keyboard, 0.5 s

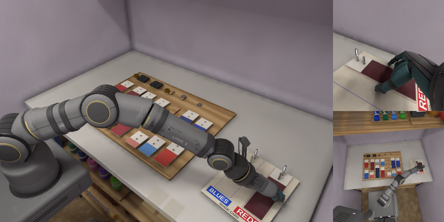R 268 628 413, 36 87 33, 69 -1 -72, 46, tips 12 -1 104, 13 77 105, 5 37 61. Base. Camera 651, -2 62 79, 100 4 0

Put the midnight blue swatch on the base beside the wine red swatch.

> a1 r13 x3 thumb 1 3 1 middle 0 0 1
